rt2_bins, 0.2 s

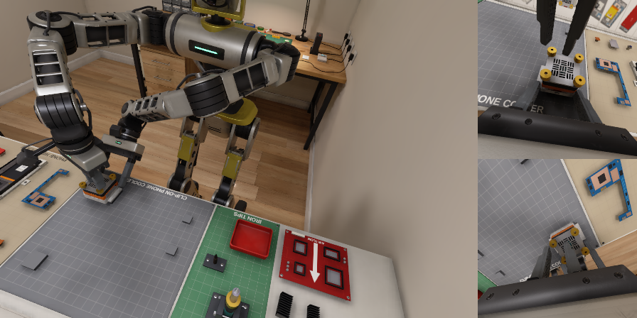R 521 -91 86, 0 0 -100, -20 -98 0, 25. L 469 -116 23, 78 9 -61, 11 -99 0, 66. Base. Camera 747 325 571, -69 -18 -70, -37 92 13

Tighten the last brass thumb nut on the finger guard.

0 123 122 128 128 128 213 196 128 128 128 128 128 128 139 128 128 128
